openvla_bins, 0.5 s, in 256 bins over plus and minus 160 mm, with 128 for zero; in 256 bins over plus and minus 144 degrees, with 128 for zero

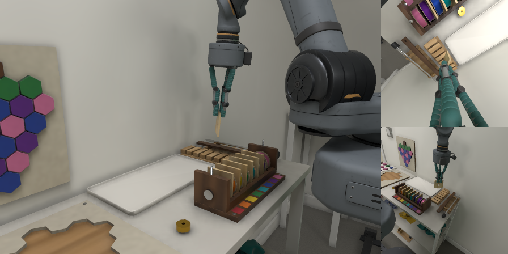R 90 -45 809, -7 96 28, -49 21 -85, 10. Base. Camera 308, 0 -97 -23

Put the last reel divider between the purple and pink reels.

186 138 67 128 99 119 12 128 128 128
